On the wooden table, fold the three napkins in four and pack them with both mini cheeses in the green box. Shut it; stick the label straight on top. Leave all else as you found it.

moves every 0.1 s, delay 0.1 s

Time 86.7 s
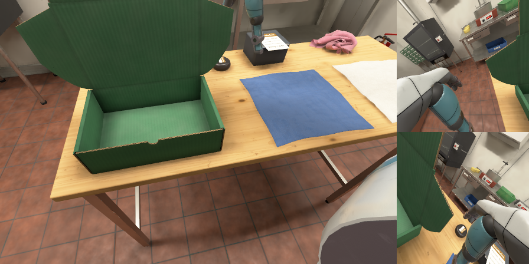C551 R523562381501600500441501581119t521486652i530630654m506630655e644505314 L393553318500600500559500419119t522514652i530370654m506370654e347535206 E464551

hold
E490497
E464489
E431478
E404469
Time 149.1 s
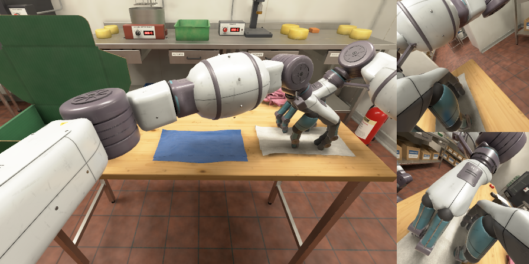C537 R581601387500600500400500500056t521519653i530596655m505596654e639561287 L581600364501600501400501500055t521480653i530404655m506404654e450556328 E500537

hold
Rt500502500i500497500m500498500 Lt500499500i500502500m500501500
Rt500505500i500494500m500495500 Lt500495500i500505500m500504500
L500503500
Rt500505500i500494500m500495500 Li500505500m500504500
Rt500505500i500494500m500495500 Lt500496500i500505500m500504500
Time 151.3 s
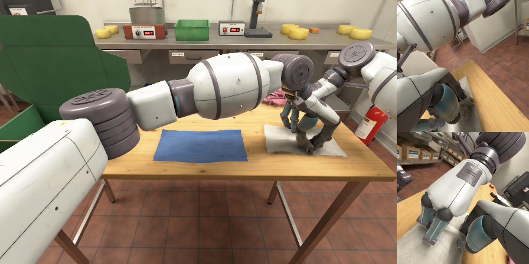C537 R581601387500600500400500500003t522543654i530564655m505567655e639561287 L581600364501600500400501500011t521460653i530430654m506427654e450556328 E500537

Rt500503499i500496499m500494499 Lt500496500m500504500
Rt501516495i499489496m501495497 Lt500495500i500505500m500505500
Rt502528489i498481492m501491495 Lt500495500i500506499m500505500
Rt504539484i498476489m501489494 Lt500494500m500505500
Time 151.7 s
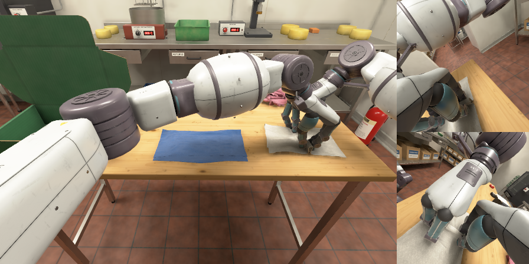C537 R581601387500600500400500500000t522544654i530562655m506563654e639561287 L581600364501600501400501500003t521457654i530435655m506432655e450556328 E500537

Rt504538484 Lt500493500i500501500m500506500
Lt501498499m500506499
L499504501t501490497i500506498m500503498
Lt503477492i499516494m500507496
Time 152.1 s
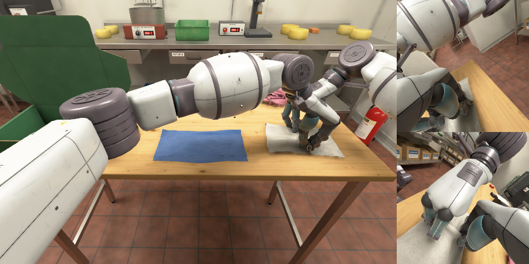C537 R581601387500600500400500500000t522545654i530562655m505561653e639561287 L581600364501600501400501500001t520456654i530435655m506436655e450555328 E500537

Lt504465486i498523490m501510494
Lt505462484i498525489m501512494
hold
Li497523489
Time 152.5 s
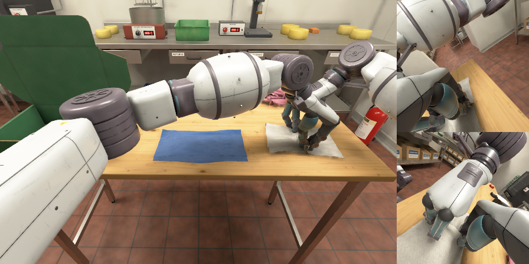C537 R581601386500600500400500500000t522545654i530562655m505561653e639561287 L581600365500600501400500500000t519454654i531437655m506436654e450555328 E500537

hold
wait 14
R501501501 L500501500
R501498501 L501497500
R500493501 L501493500
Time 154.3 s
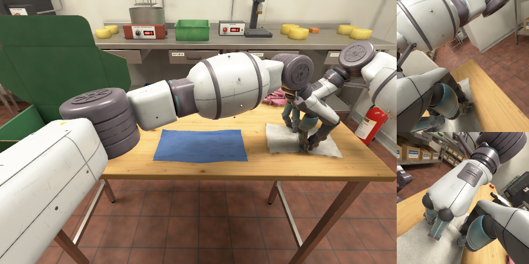C537 R581601386500600500400500500000t522545654i530562655m505560653e639561287 L581600364500600501400500500000t518454654i530437655m505436654e450555328 E500537

R500488500 L501488499
R500483499 L500483499e500488501
R500481500 L500480499e500487501
R500479500 L500480499e501487501
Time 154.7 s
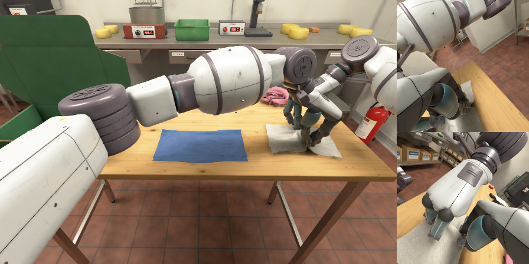C537 R581596386500600500400500500000t522545654i530562655m505560653e639560287 L581596364500600500400500500000t518453653i530437655m505436654e450552328 E500537

R499479500 L500480499
R499479500 L500478499
R499479500e499489504 L500479499
R498479499 L499479499
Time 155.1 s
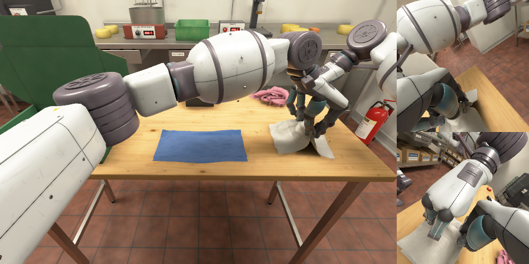C537 R580586386500600500400500500000t522545654i530562655m505560653e639555288 L581586364500600500400500500000t518453653i530437655m505436654e451547328 E500537

R498479499 L499479498
R497479499 L498479498
R497479499 L498479498e498487500
R496479499 L497479498e497485500
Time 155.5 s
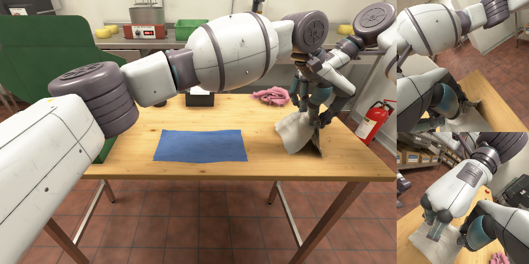C537 R580578386500600500400500500000t522545654i530562655m505560653e638553289 L580578364500600501400500500000t518453653i530437655m505436654e450543328 E500537

R495480498 L496479498
R495481498 L496480498
R495481499 L496481499
R496483499 L496484499
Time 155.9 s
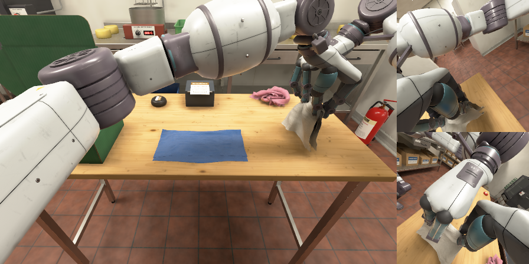C537 R578569385500600500400500500000t522545654i530562655m505560653e637549290 L579569363500600501400500500000t518453653i530437655m505436654e450538328 E500537

R496487499e499491502 L496487499
R497490499 L498490499
R498493499 L498493499
R499497500
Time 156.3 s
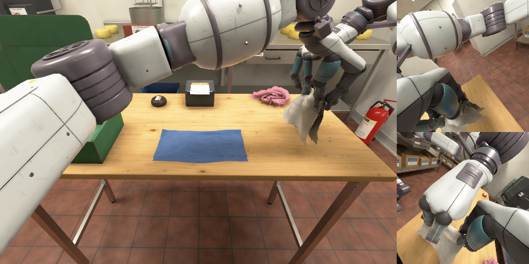C537 R576563384500600500400500500000t522545654i530562655m505560653e637546291 L578563362500600501400500500000t518453653i530437655m505437654e449535328 E500537

L500499500
hold
hold
hold
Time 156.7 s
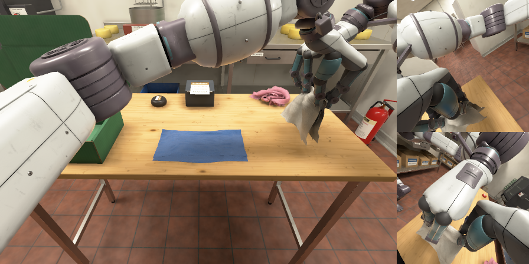C537 R576562384500600500400500500000t522545654i530562655m505560653e637546291 L577562362500600500400500500000t518453653i530437655m505436654e449534328 E500537

hold
hold
hold
hold
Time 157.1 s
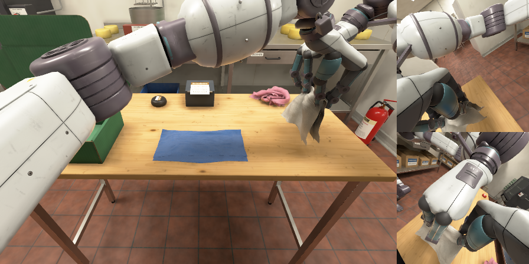C537 R576562384500600500400500500000t522545654i530562655m505560653e637546291 L577562362500600501400500500000t518453653i530437655m505436654e449534328 E500537

R497500500 L496500500
R493500500 L492500500
R489500500 L489499500
R486499500501501500500 L487499499e486497500
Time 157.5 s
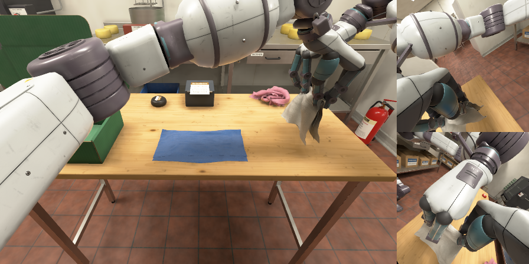C537 R574562384500600500400500500000t522545654i530562655m505560653e636546292 L576562362500600501400500500000t518453653i530437655m505436654e447535328 E500537

R484499499 L484499499
R482499498 L481499499
R479500499501501500500 L479500498500500500500
R476500500 L476500499
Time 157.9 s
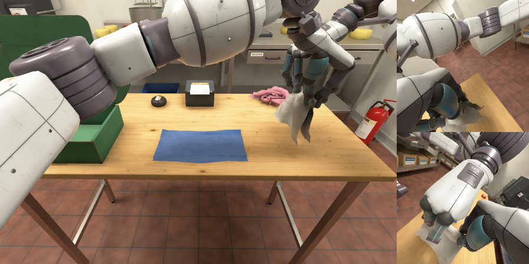C537 R568562384500600501400500501000t522545654i530562655m505560653e635546293 L569561362500600501400500500000t518453653i530437655m505437654e440534328 E500537

R474499499501501500500e495499505 L473499499501500500500
R471499499501502500500e494498506 L471498499
R468499498501502500500e492499508 L468498499
R466499498502501501500e491501509 L466499499500500501500
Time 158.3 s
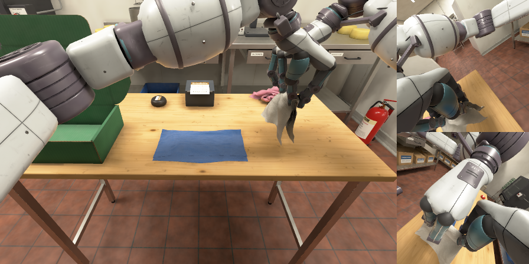C537 R555562383501600503400500504000t522545654i530562655m505560653e632546296 L556561361501600502400501500000t518453653i530437655m505436654e426536327 E500537

R464499499502502501500e492501507 L464500499
R463499499502502501500e489500510 L463500498501500500500
R462499498e487499512 L461499498
R461500498502502500500 L460499499
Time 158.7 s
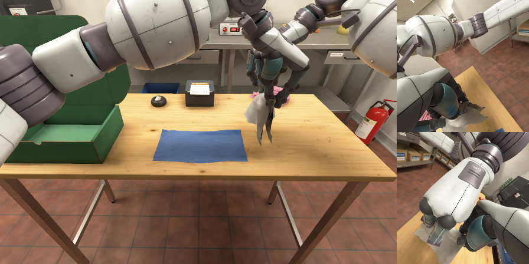C537 R541562383500600505400500506000t522545654i530562655m505560653e628546299 L543561361500600504400500500000t518453653i530437655m505437654e415537325 E500537

R461500499 L461499499500500500500e467501490
R462499499502502501500 L462500499501500501500e466499488
R462500499502502501500 L462500499e467501487
R462500499502502501500 L462500499
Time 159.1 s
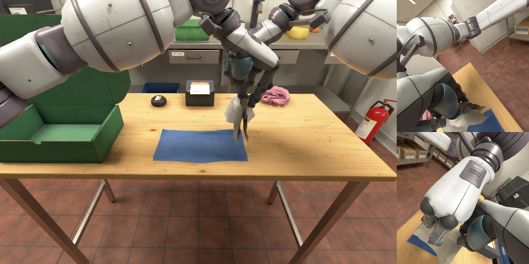C537 R525561382500600507400500509000t522545654i530562655m505560653e622546304 L526560360500600505400500500000t518453653i530437655m505437654e400538320 E500537

R461500499502501500500 L461499500500500500500
R461501499502502500500 L461500500501500500500
R462500499e481496512 L461500500e469502484
R462500499502502501500e481495512 L462500499501500501500
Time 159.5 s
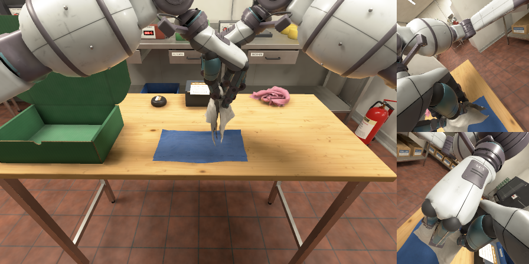C537 R508561382500600510401499512000t522545654i530562655m505560653e614545310 L509561360500600506400500500000t518453653i530437655m505437654e387541314 E500537

R462499500502502501500e478496513 L462499499
R462500499502502500500e477497513 L461500499
R461500500e477497512 L461500501500500500500
R461501500e475497512 L461500501
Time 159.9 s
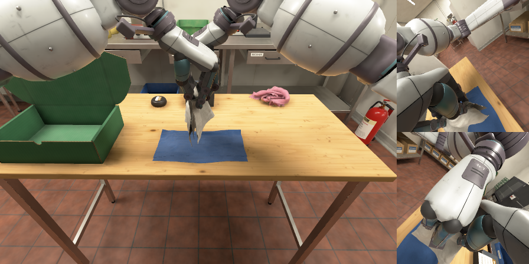C537 R489561382501599512401499515000t522545654i530562655m505560653e602543317 L490561360500600508400500500000t518453653i530437655m505437654e371542305 E500537

R461501500501500501500e474497512 L461500500
R461501500 L462501500
R462501500 L462502500
R462501501 L461501500
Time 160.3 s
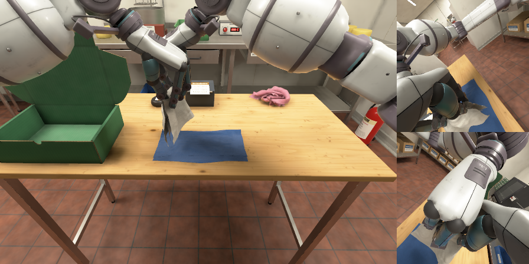C537 R475562382500599513401498515000t522545654i530562655m505560653e593542321 L476561360500600508400500500000t518453653i530437655m505437654e364543299 E500537

R461502500 L460502500e479501479
R461502500 L461502501e480500479
R461503499 L462503500e481501479
R462504500 L462504500e483502481
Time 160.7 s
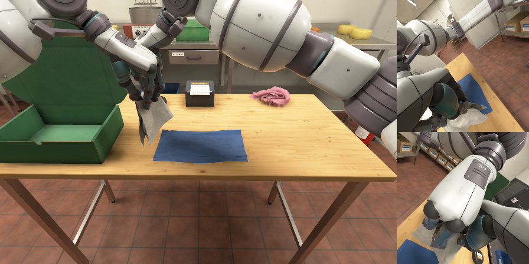C537 R456563382500599513401498515000t522545654i530562655m505560653e576541326 L457562360500600508400500500000t518453653i530437655m505437654e353545287 E500537

R462504500e469496506 L462503500e483502481
R462504500 L462503501e485502481
R464503500 L464504501e486501481
R466505500 L466506500
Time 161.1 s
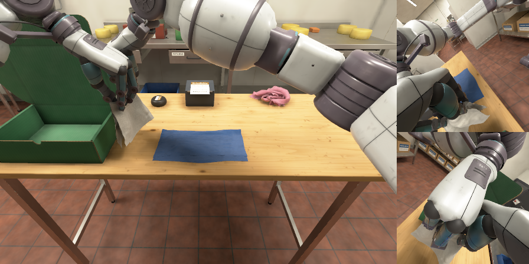C537 R440564382500599513401498515000t522545654i530562655m505560653e562539328 L441563360500600508400500500000t518453653i530437655m505437654e346546279 E500537

R469507500 L468507500500500501500
R471508501 L471507500
R474507501 L474507500
R476507500 L476507500
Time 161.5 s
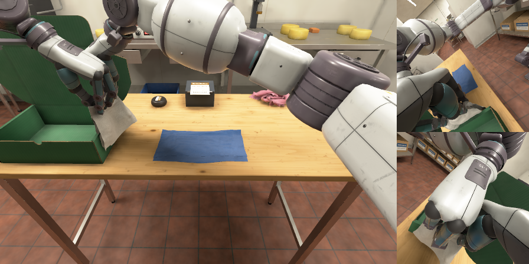C537 R426567382500599513401498515000t522545654i530562655m505560653e550540329 L427566360500600508400500500000t518453653i530437655m505437654e342547272 E500537

R479507500 L479506500
R482507500 L481506500e493497489
R484506500e486498500 L484506500e494498490
R487505500 L487504500
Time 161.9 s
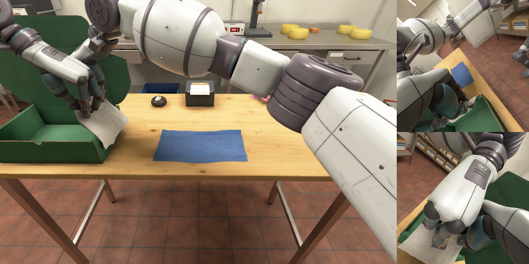C537 R418569382500599513401498515000t522545654i530562655m505560653e544541329 L419569360500600508400500500000t518453653i530437655m505437654e340547269 E500537

R489503500 L489503500
R492503500 L491503500
hold
R499500500
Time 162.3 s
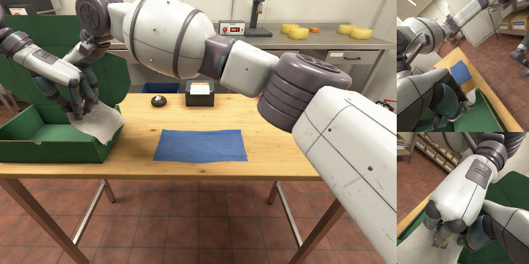C537 R413571382500599513401498515000t522545654i530562655m505560653e540540329 L414570360500600508400500500000t518453653i530437655m505437654e338548266 E500537

hold
R500500500
hold
R498502500 L498502500
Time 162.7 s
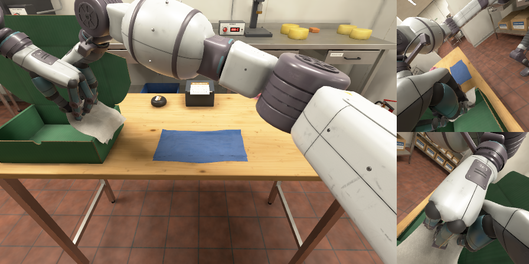C537 R413571382500599513401498515000t522545654i530562655m505560653e539540329 L414570360500600508400500500000t518453653i530437655m505437654e338548267 E500537

R497504500 L497505500
R496507500 L495507500
R494510501 L494509500
R492512501 L492511500
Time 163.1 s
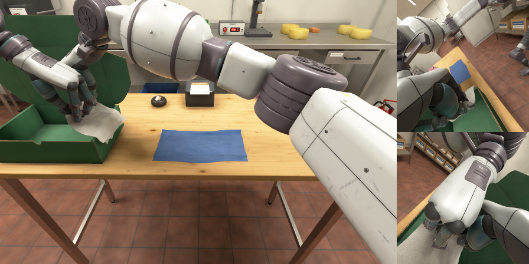C537 R412573382500599513401498515000t522545654i530562655m505560653e539541329 L413572360500600508400500500000t518453653i530437655m505437654e338548266 E500537

R491513501e492497500 L490513500
R489515500e493488500 L488514500
R487515500e492488499 L487515500
R487516500e490492499 L487516500
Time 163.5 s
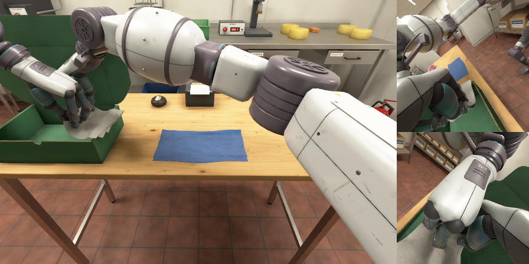C537 R407579382500599513401498515000t522545654i530562655m505560653e534539328 L408578360500600508400500500000t518453653i530437655m505437654e336550262 E500537

R487515501e488497499 L487515500
R487515501 L486515500
R486515500 L485514500
R485514500 L485514500
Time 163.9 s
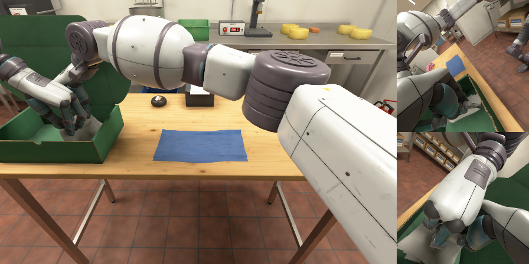C537 R402585382500599513401498515000t522545654i530562655m505560653e531539328 L403584360500600508400500500000t518453653i530437655m505437654e335551260 E500537

R484514500 L485514500
R484513500 L485513500
R485513501 L484512500
R485511500 L485511500
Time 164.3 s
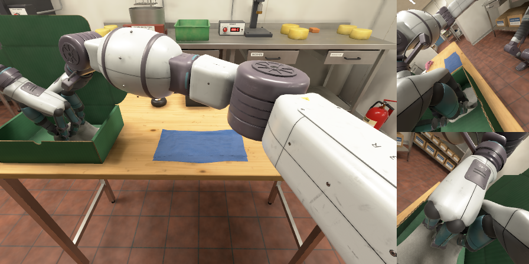C537 R396591382500599513401498515000t522545654i530562655m505560653e524543326 L397590360500600508400500500000t518453653i530437655m505437654e334553257 E500537

R486510500 L486510500e497498493
R488508500 L488508499
R491507500 L490506499
R493505500 L493505500
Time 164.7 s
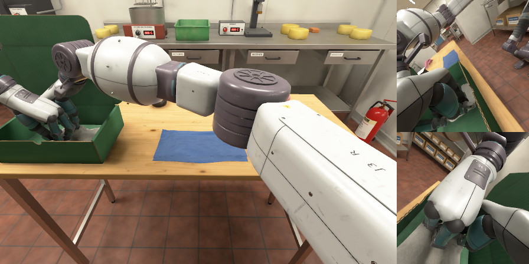C537 R390595382500599513401498515000t522545654i530562655m505560653e517545325 L391595360500600508400500500000t518453653i530437655m505436654e333553255 E500537

R495504501 L495503501
R497502501 L497502500
hold
hold
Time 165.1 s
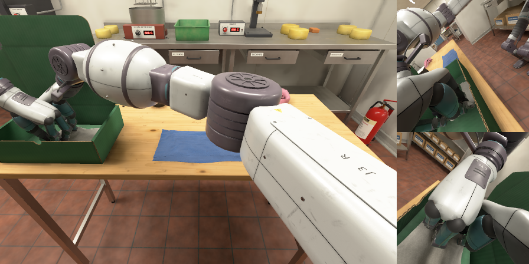C537 R387597382500599513401498515000t522545654i530562655m505560653e514546324 L388596360500600508400500500000t518453653i530437655m505436654e333553254 E500537

hold
Rt503532487i499481492m502496497 Lt507470488i499519492m501507496
Rt501510495i500502499m501512501 Lt505492496i500495501m500491500
Rt500483500i501522502m500529502 Lt504517500i501476501m500474502
Rt500472500i502531500m500533501 Lt506527500i502470500m500470500
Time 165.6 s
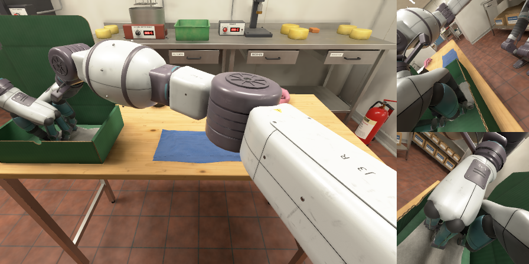C537 R387597382500599513401498515000t521546654i528564655m506563653e514546324 L388596360500600508400500500000t516453653i526436655m506434654e333553254 E500537

Rt500471501i501530499m500525500 Lt502530501i502474499
Rt500485499i500516498m500511499 Lt500516500i501485498m500489499
Rt500496499m500503500 Lt500505500i501494499
Li500498500
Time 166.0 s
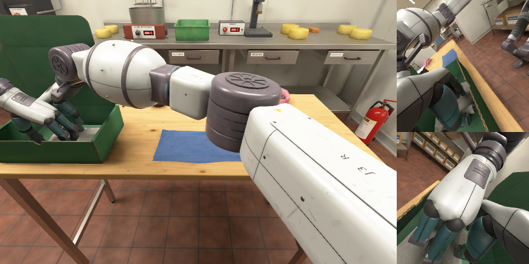C537 R387597382500599513401498515056t522519653i530596654m506596654e514546324 L388596360500600508400500500055t521481653i530405655m505404655e333553254 E500537

Rt500501500
hold
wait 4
R500498500 L500498500
R499494500 L499494500
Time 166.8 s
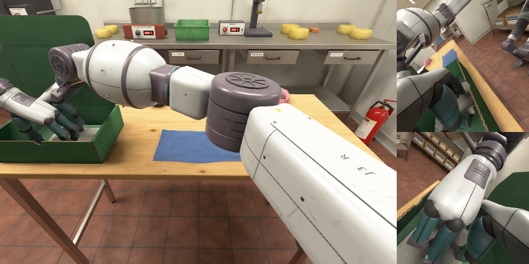C537 R387597382500599513401498515056t522520653i530596654m506596654e514546324 L388596360500600508400500500057t521481653i530404655m505404655e333553254 E500537

R499489500e499490500 L499489500
R499485499 L499485500
R500480500 L500480500
R501476500 L501476500
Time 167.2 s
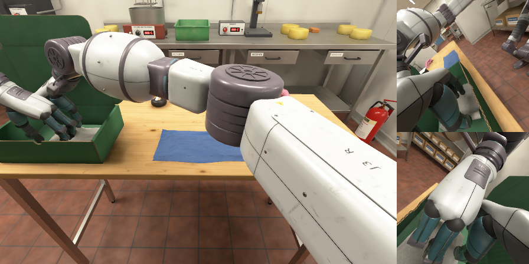C537 R387592382500599513401498515056t522520653i530596654m506596654e514543324 L388591360500600508400500500056t521481653i530404655m505404655e333552255 E500537

R503474500 L504474500
R506473500 L506473500
R509474500e508481502 L509474500e502492506
R511476500e511475502 L510477500e502492505
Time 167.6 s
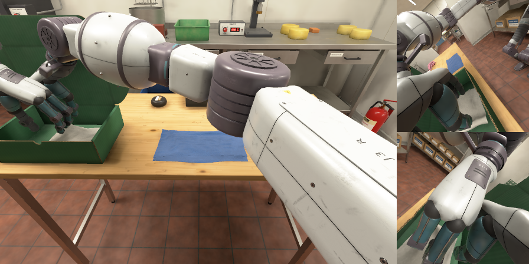C537 R389581382500599513401498515056t522520653i530596654m506596654e515538324 L390580360500600508400500500056t521481653i530404655m505404655e334550257 E500537

R513479500e514477502 L513479500e502494505
R517482500e516485504 L517482500
R519486500e519490504 L519486500
R520488501 L519489500
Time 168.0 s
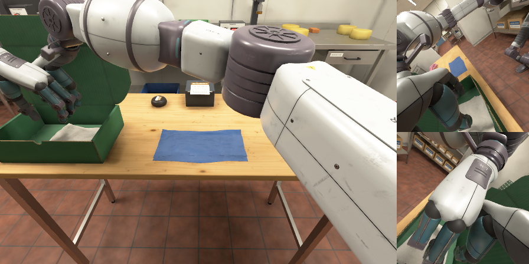C537 R395572382500599514401498515056t522520653i530596654m506596654e521529325 L396571360500600508400500500056t521481653i530404655m505404655e335547260 E500537

R517492500 L517491500
R512495500 L513495500
R507497500 L508498500
R503499500
